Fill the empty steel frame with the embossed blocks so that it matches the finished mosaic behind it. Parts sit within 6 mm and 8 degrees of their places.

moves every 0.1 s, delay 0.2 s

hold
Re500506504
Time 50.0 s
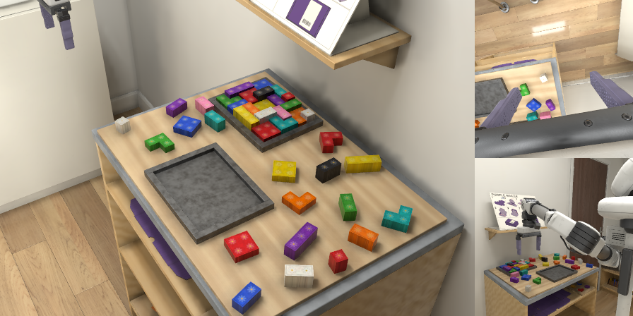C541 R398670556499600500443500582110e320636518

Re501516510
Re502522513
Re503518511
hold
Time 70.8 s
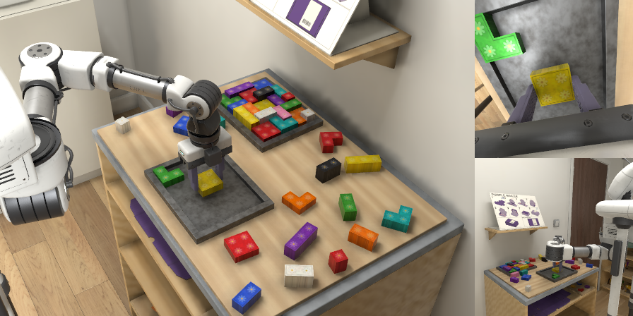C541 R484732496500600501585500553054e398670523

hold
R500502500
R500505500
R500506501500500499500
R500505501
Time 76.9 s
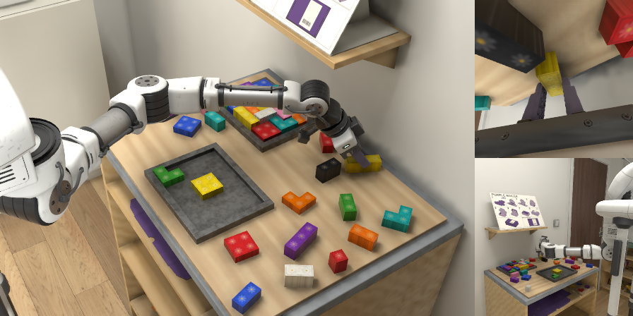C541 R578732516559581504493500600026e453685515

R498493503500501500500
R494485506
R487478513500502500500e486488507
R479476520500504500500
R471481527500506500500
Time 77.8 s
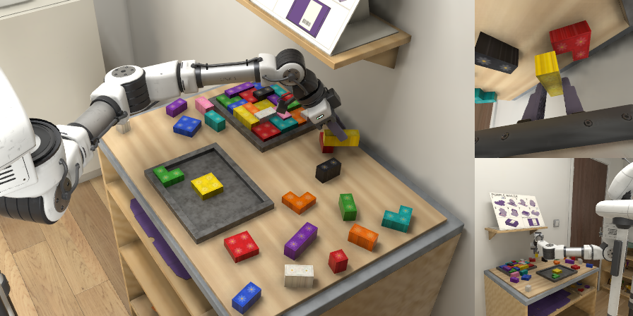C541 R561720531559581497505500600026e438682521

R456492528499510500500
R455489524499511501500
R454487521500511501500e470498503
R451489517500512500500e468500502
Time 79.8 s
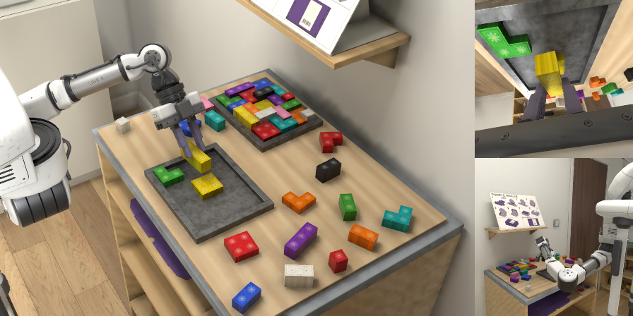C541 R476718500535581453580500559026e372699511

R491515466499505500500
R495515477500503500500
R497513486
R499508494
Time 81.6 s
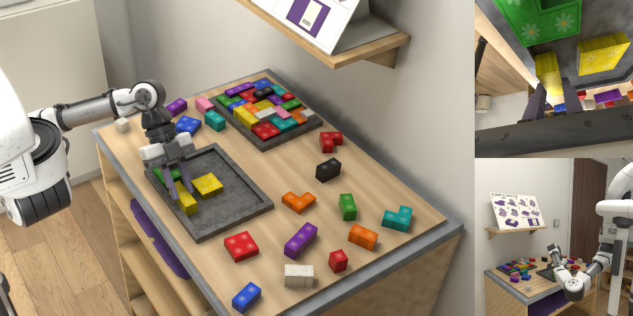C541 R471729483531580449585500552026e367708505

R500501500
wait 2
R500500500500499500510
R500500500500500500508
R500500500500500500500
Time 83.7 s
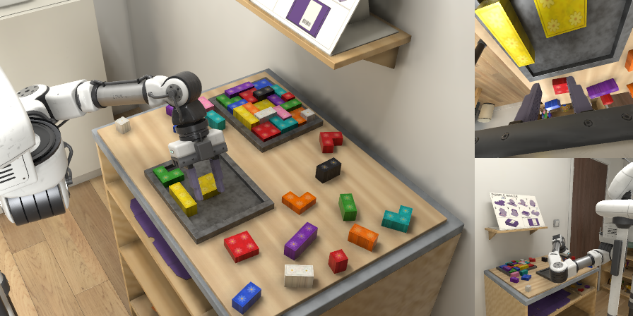C541 R491720473521589460588501548041e400689523

R545501476509503504500e572475500
R545501476509503504500e570477494
R546500476509503504500e569477488
R546500476510503504500e568478481
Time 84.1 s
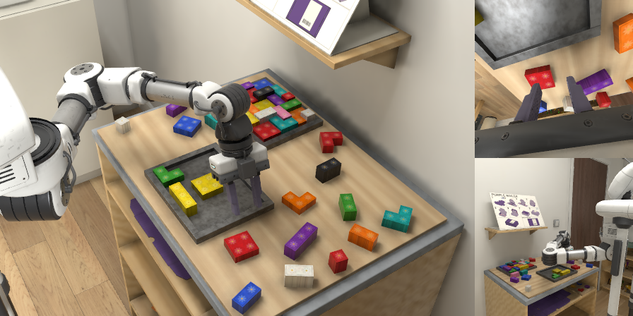C541 R511721462513595472590501544041e430679523

R546500476510503504500e564480476
R546500477509503504500e560482471
R545501477509503504500
R543502478509503503500
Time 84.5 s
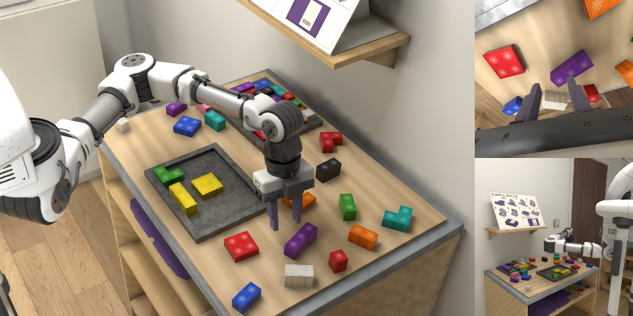C541 R530721452506599485592501539041e458670513

R537505481508503502500
R529508486507502502500
R519511491504501501500
R511511495502501500500
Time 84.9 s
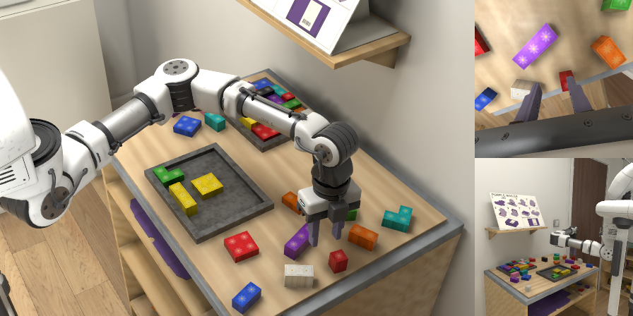C541 R547722443500600497594501535041e477668498

R505507498501500500500
hold
hold
hold
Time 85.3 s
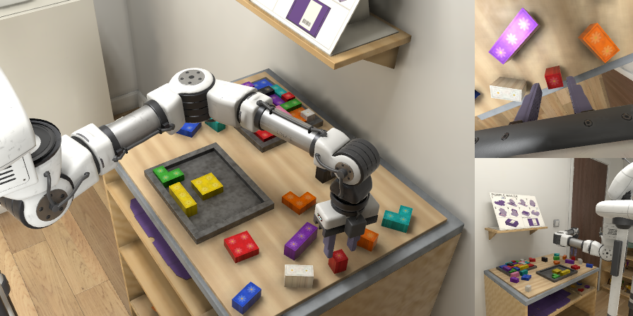C541 R552725441499600500594501535041e480669495

R500505500e500498500
R500510500
R500512500
R500511500
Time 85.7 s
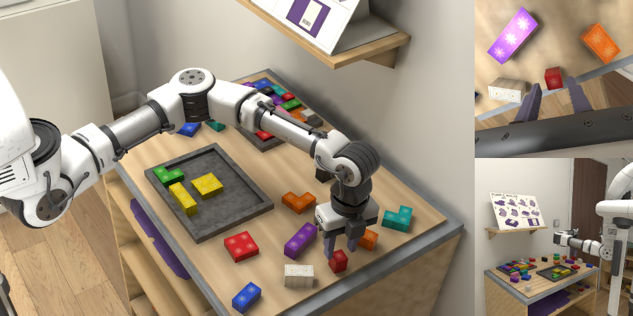C541 R552727441499600500594501535041e480669495

R500509500
R500507500
hold
hold
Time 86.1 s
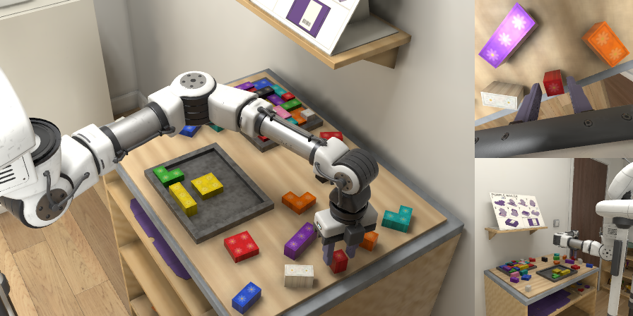C541 R551731441499600500594501535041e480671495

R500499500500500499474
hold
hold
hold
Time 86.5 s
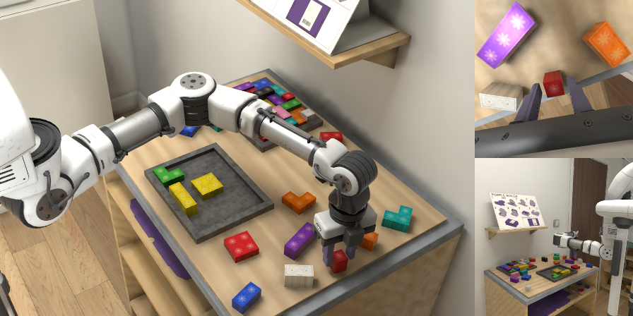C541 R551732441500600500594500535041e480671496

hold
hold
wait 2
R499493502
R496485505
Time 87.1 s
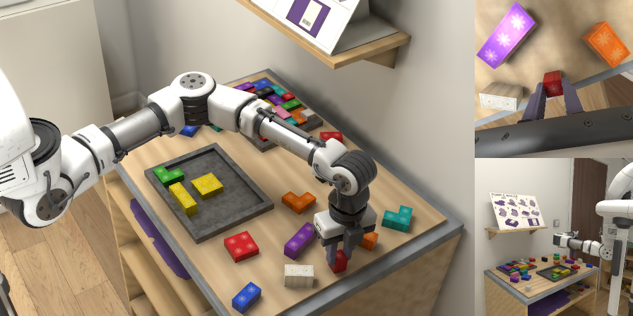C541 R551731441500600500594500535026e480671496

R490477511500499500500
R484474518500498500500e484484514
R478473526500498500500e476484520
R473476532500497501500e469487524
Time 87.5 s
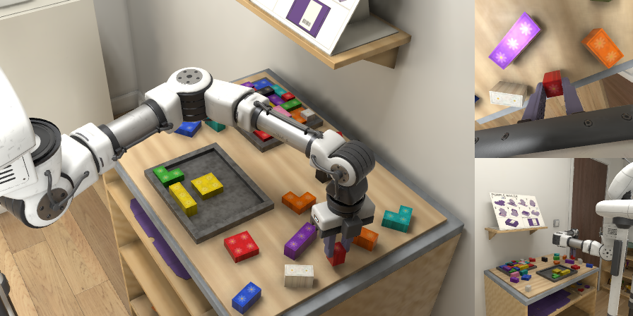C541 R549724444500600500593500536026e475667500

R469485537500497501500e464493526
R467495540500496500500e459497527
R466501541500496500500e456500526
R466502541500496501500e456502523
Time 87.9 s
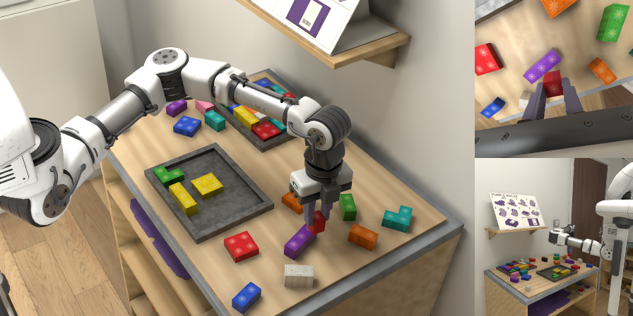C541 R537716458500600500592500540026e460663511

R465503540500497501500e455503520
R465504540500496501500e455503517
R466504540500496500500e455504514
R466504541500496500500e453505512
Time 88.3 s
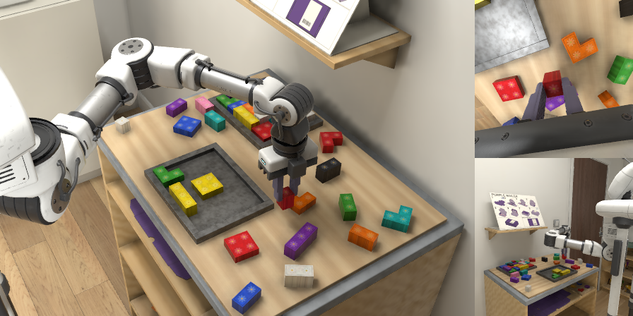C541 R522717476500600500589500545026e441664520

R467505540500497500500e454505509
R468506538500497501500e458506506
R473509532500497501500e466505503
R479512525501497500500
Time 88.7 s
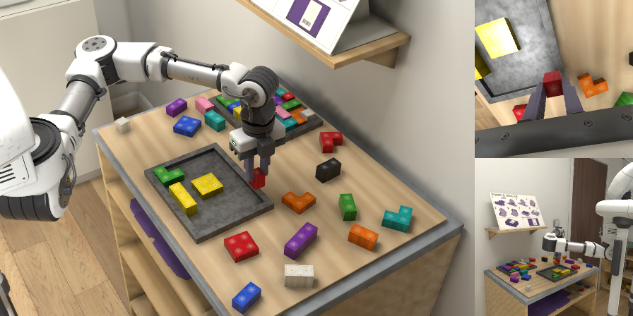C541 R508719493500600500587500550026e421667524

R486513517
R492512509
R497507504
hold
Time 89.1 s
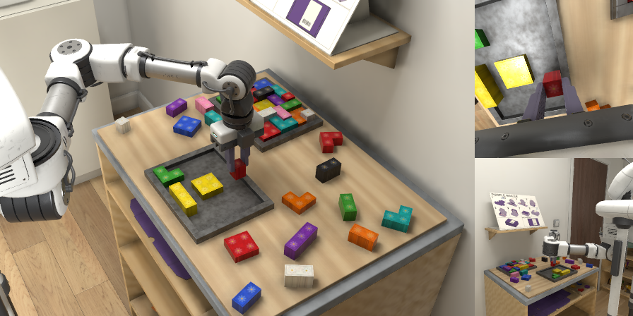C541 R500724502500600500585500552026e413670525

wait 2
R500501500
R500503500
R500504499499499500500
R500505499
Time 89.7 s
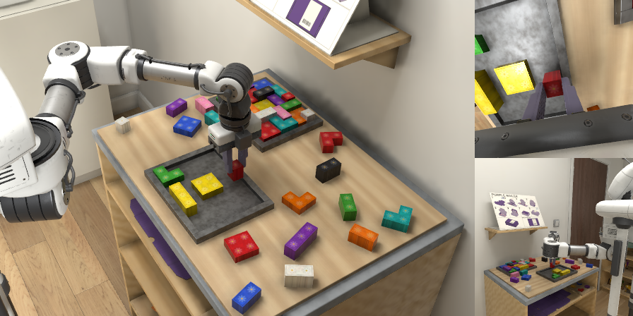C541 R500726503500600500585500552026e412670525

R500506500500500500500
R501506501
R501505501
R501505501
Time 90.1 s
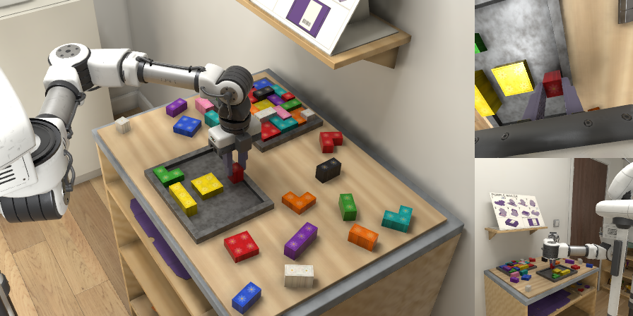C541 R500728503500600500585500553026e412672525

R501504500
R500503500
hold
hold
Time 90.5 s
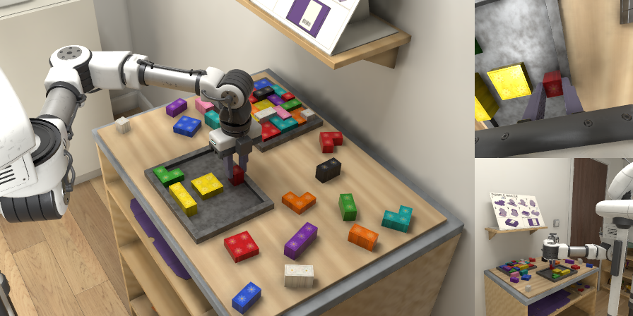C541 R500730503500600500585500553026e413673525

R500500500500500500510
R500500500500500500508
hold
hold
hold
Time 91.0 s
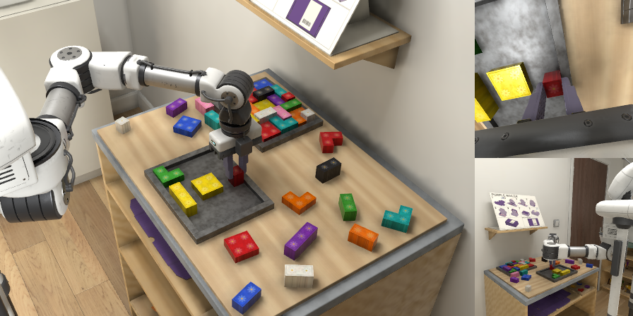C541 R500730503500600500585500553034e413673525

hold
R500493500
R502484499
R510478495500498500500e513486499
R521479490500496501507e523485499
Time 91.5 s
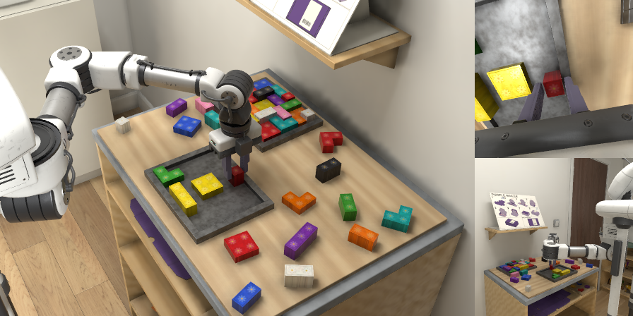C541 R500728503500600500585500553034e413671525

R533486484500495500500e537489497
R542495479500494500500e545495495
R544503477500493500500e550500492
R542507478500493500500e547501490
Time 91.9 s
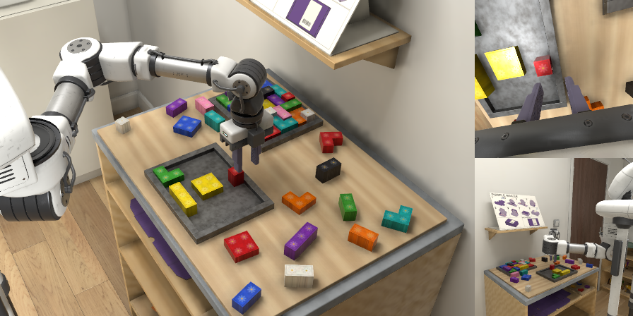C541 R511721498500600500582500557041e427667523

R536510482500493500500
R528512486500495500500
R518513491500497500500
R510511495
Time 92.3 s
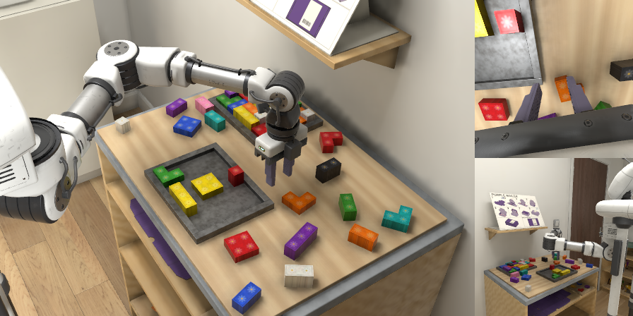C541 R527724489499600500576501566041e444668519

R504507498
hold
hold
hold
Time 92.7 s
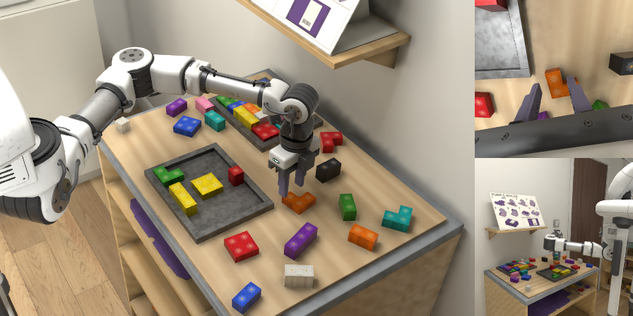C541 R531728487499600500574501567041e447670518

R500506500
R500513500
R500516500
R500515500500499499500
R499512500e500503502
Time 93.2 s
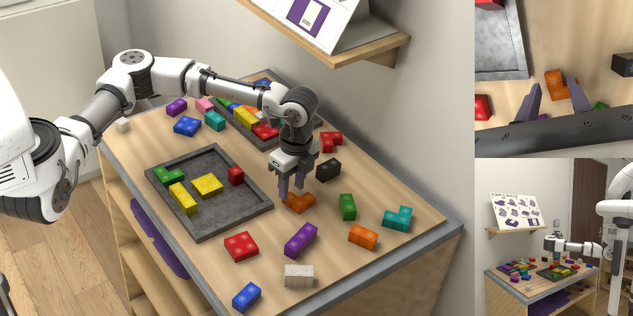C541 R531731487499600500574501567041e447673518

R499508501
R500503501
hold
hold
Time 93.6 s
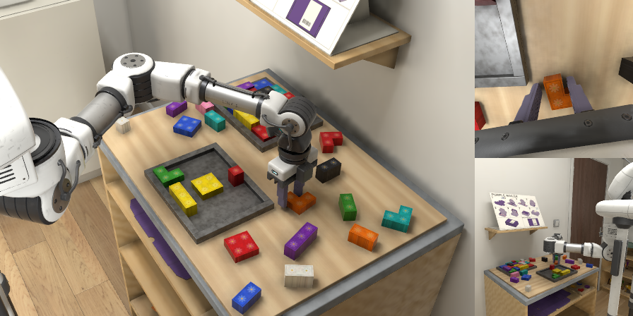C541 R531736487500600500574500567041e446674519

R500500500500500500474
hold
hold
hold
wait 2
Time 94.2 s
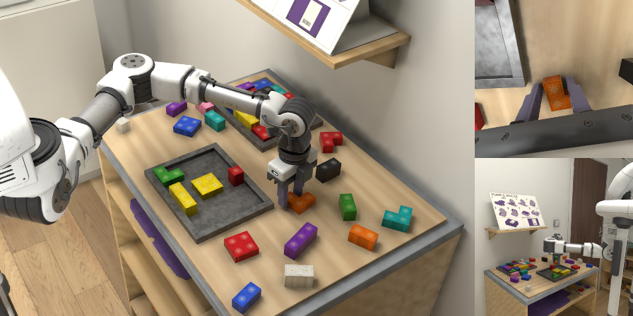C541 R531736487500600500574500567026e446674519

hold
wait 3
R499493500500503500500
R497486500500506500500
R495482501500511500500
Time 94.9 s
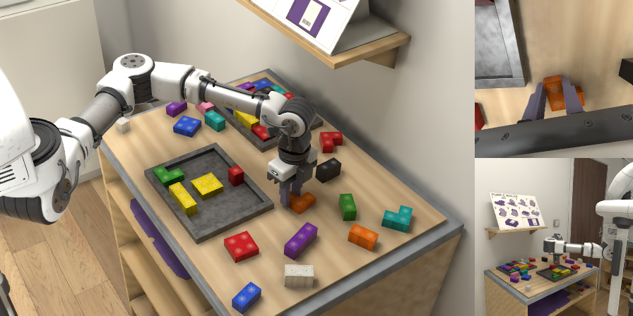C541 R531735487500600500575500566026e446673519

R493482501500516500500
R491484502500518500500
R491487502500519500500e493493502
R491490501500519500500e492492502
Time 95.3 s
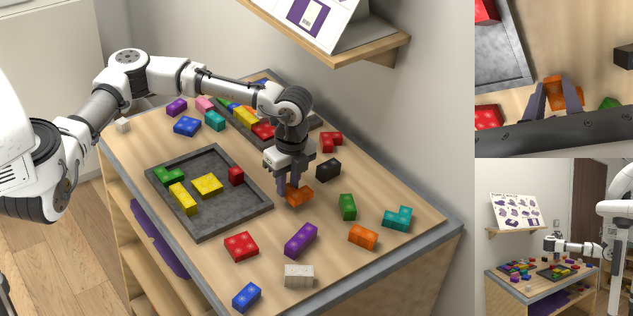C541 R528728488500600500587500549026e443671520

R491493501500518500500
R491496501500518500500
R492498502500518501500
R491499502500518501500
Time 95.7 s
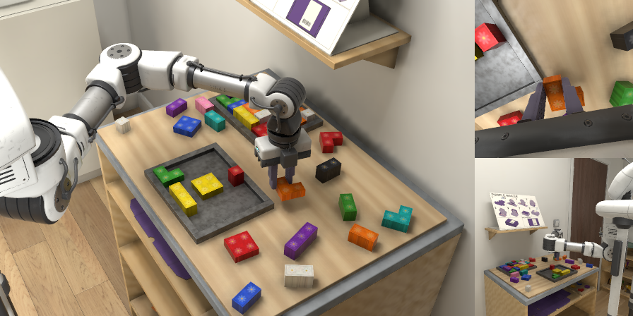C541 R524724488500600500597500524026e440669521

R491500501500518500500
R491500501500518500500e490500503
R492500501500519500500e492498502
R492500501500519500500
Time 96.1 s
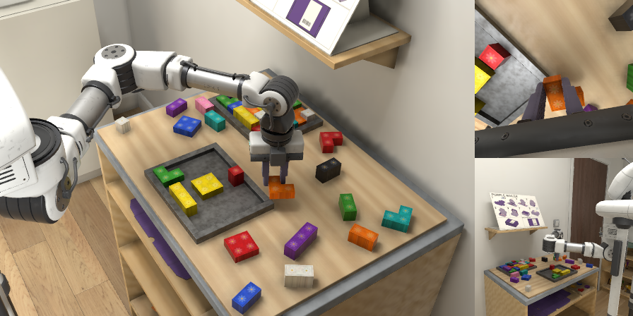C541 R521724489500600500600500497026e437670522

R491500501499518500500
R491500501499518500500
R491500502500518500500
R492500502500518500500
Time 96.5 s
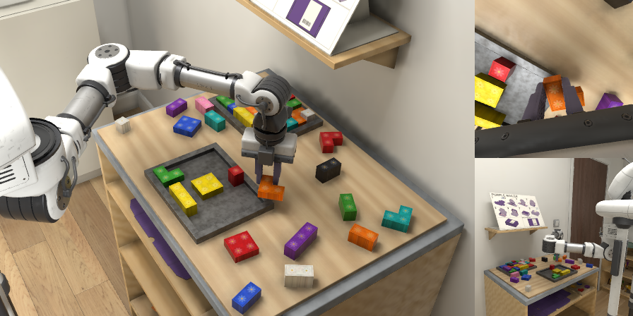C541 R517724490500600499595500470026e433670523

R491500501500518500500e493498501
R491501501500518500500
R491502502500518500500
R491503501500519500500
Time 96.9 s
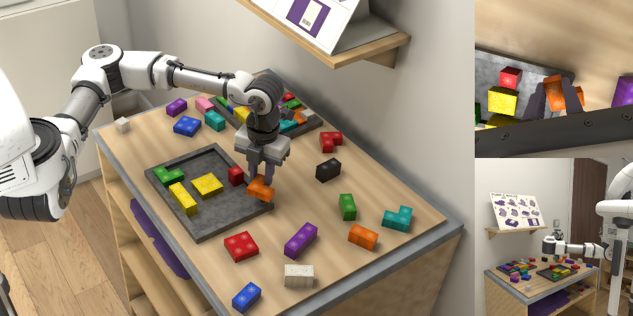C541 R513724490500600500584500446026e429671523

R491504502500518500500
R491506502500518500500
R492508501500518501500e494503501
R493510501500515501500e494503501
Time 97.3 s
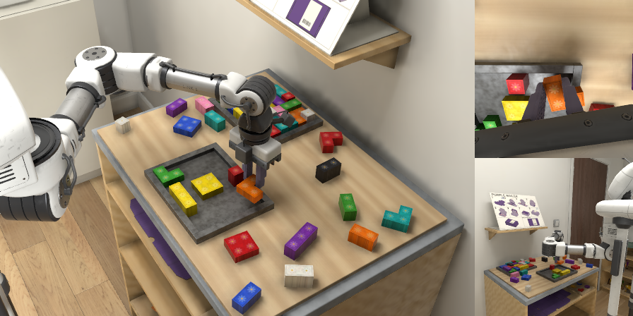C541 R509726491500600499566500425026e426673524

R495510501500510500500e496503502
R497507500500505500500
R499502500500502500500
hold
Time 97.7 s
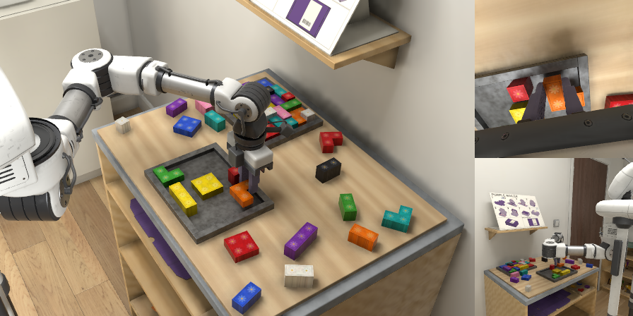C541 R507730491499600500553500415026e424674524

hold
hold
R501501500
R501503500
R500505500
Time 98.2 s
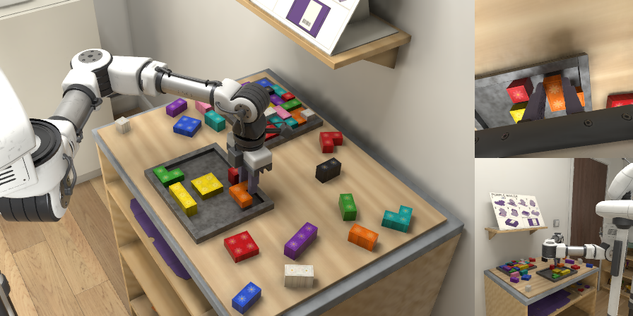C541 R507730491499600500553500415026e424674524

R500506500
R501505500
R501505500
R501505500
